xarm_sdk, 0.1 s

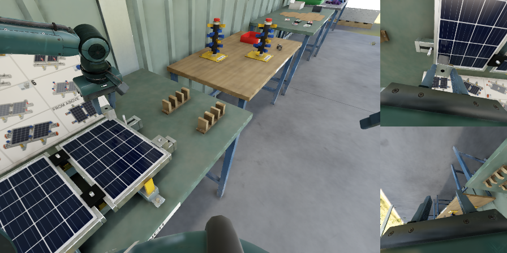R 439 -351 261, 51 0 -86, -2 100 -1, 60. L 510 339 178, 13 24 -96, -81 58 3, 35. Base. Head 8 43. Camera 111 12 507, 72 11 -68, 15 -99 0
right.set_servo_cartesian([438.6, -351.3, 261.4, -179.0, 30.7, -178.5])
right.set_gripper_position(462)
left.set_servo_cartesian([510.3, 338.9, 177.5, 177.9, 15.9, -126.1])
left.set_gripper_position(272)
base.move(0.0, 0.0, 0.0)
head.move(8.5, 42.9)

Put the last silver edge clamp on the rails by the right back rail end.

right.set_servo_cartesian([438.5, -351.0, 261.5, -179.1, 30.7, -178.5])
left.set_servo_cartesian([542.9, 316.8, 166.6, 179.3, 17.4, -120.6])
left.set_gripper_position(0)
base.move(-0.2, 0.1, 0.0)
